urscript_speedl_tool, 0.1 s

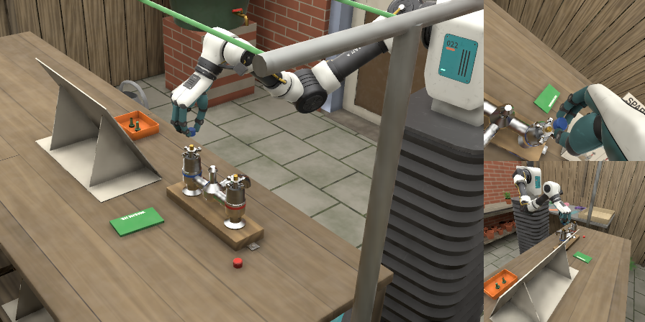R -111 733 1386, 0 100 0, -77 0 -63, 13, tips 15 33 123, 23 62 125, 6 60 124, -10 42 56, -22 42 51. Base. Camera 949, 1 51 86, 100 -2 0

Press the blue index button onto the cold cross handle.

speedl(in_tool([0.000, 0.000, 0.081, 0.00, 0.00, 0.00]), a=5)
rq_move(255)
set_thumb([0.000, 0.000, 0.000])
set_index([0.000, 0.000, 0.000])
set_middle([0.000, 0.000, 0.000])
set_ring([0.000, 0.000, 0.000])
set_little([0.000, 0.000, 0.000])
set_base([0.000, 0.000, 0.00])
